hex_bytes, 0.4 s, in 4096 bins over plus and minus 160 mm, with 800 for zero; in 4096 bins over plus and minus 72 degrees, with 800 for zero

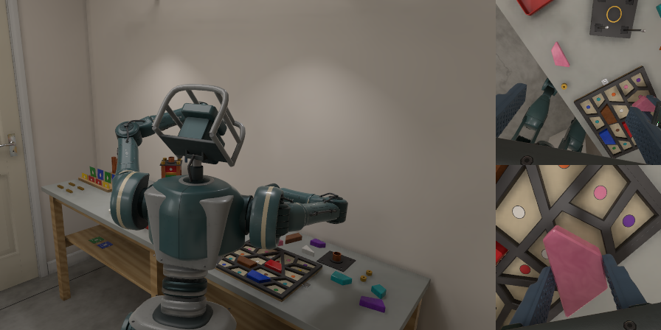R 115 701 1418, 1 100 -1, -31 1 95, 52. L -181 389 1496, 0 100 0, 99 0 14, 110. Base. Camera 764, 1 26 97, 100 -4 0

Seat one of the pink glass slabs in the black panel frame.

8508488D77FE7FF7B99C9800800800800800800000800800800
